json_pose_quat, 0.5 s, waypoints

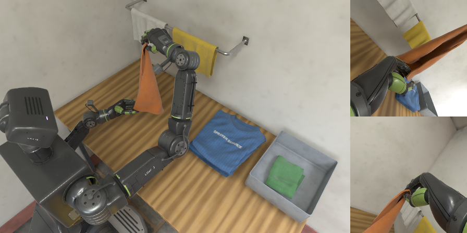R 538 40 1394, 11 76 -64, 8 63 77, 0, tips 18 44 122, 21 60 126, 4 56 124, -12 53 121, -27 55 109. L 452 65 1080, 42 -90 6, -91 -42 1, 22, tips 15 -30 123, 21 -66 125, 4 -68 125, -12 -67 122, -28 -69 109. Base. Camera 4 -577 1924, 48 43 -76, 66 -75 0
{"right": {"position": [0.538, 0.040, 1.394], "rotation": [0.034, 0.062, 0.903, 0.425], "gripper": 0.000, "thumb": [0.018, 0.044, 0.122], "index": [0.021, 0.060, 0.126], "middle": [0.004, 0.056, 0.124], "ring": [-0.012, 0.053, 0.121], "little": [-0.027, 0.055, 0.109]}, "left": {"position": [0.452, 0.065, 1.080], "rotation": [0.394, 0.580, -0.365, 0.612], "gripper": 0.022, "thumb": [0.015, -0.030, 0.123], "index": [0.021, -0.066, 0.125], "middle": [0.004, -0.068, 0.125], "ring": [-0.012, -0.067, 0.122], "little": [-0.028, -0.069, 0.109]}, "base": [0.000, 0.000, 0.000]}

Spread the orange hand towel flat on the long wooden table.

{"right": {"thumb": [0.018, 0.056, 0.117], "index": [0.021, 0.048, 0.121], "middle": [0.004, 0.054, 0.123], "ring": [-0.012, 0.054, 0.121], "little": [-0.028, 0.056, 0.109]}, "left": {"rotation": [0.393, 0.581, -0.368, 0.611], "gripper": 0.019, "thumb": [0.015, -0.034, 0.123], "index": [0.021, -0.063, 0.124], "middle": [0.004, -0.066, 0.125], "ring": [-0.012, -0.064, 0.122], "little": [-0.028, -0.066, 0.109]}}
